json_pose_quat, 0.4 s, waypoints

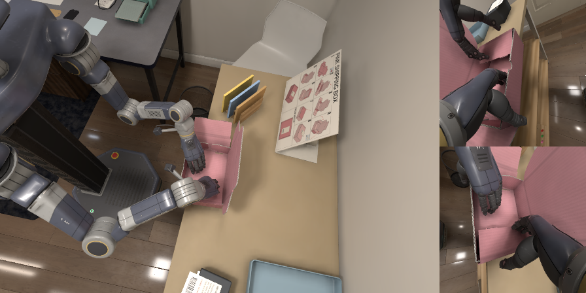R 558 -92 862, -14 -19 -97, 57 79 -24, 85, tips 15 -3 124, 21 94 125, 4 100 125, -13 98 122, -28 99 105. L 482 58 800, -2 5 -100, -55 83 5, 96, tips 16 8 123, 21 -106 124, 4 -106 125, -13 -107 122, -28 -104 102. Base. Camera 612 -302 1753, -2 42 -91, 98 19 7
{"right": {"position": [0.558, -0.092, 0.862], "rotation": [0.035, -0.307, -0.944, 0.113], "gripper": 0.085, "thumb": [0.015, -0.003, 0.124], "index": [0.021, 0.094, 0.125], "middle": [0.004, 0.100, 0.125], "ring": [-0.013, 0.098, 0.122], "little": [-0.028, 0.099, 0.105]}, "left": {"position": [0.482, 0.058, 0.800], "rotation": [0.000, -0.288, 0.957, 0.027], "gripper": 0.096, "thumb": [0.016, 0.008, 0.123], "index": [0.021, -0.106, 0.124], "middle": [0.004, -0.106, 0.125], "ring": [-0.013, -0.107, 0.122], "little": [-0.028, -0.104, 0.102]}, "base": [0.000, 0.000, 0.000]}

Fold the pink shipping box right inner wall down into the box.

{"right": {"position": [0.561, -0.097, 0.853], "rotation": [0.020, -0.164, -0.979, 0.117], "gripper": 0.069, "thumb": [0.015, 0.005, 0.124], "index": [0.021, 0.086, 0.125], "middle": [0.004, 0.091, 0.126], "ring": [-0.013, 0.090, 0.122], "little": [-0.027, 0.090, 0.109]}, "left": {"position": [0.477, 0.059, 0.788], "rotation": [-0.016, -0.281, 0.958, 0.052], "thumb": [0.015, 0.008, 0.123], "index": [0.022, -0.106, 0.124], "middle": [0.006, -0.100, 0.127]}}
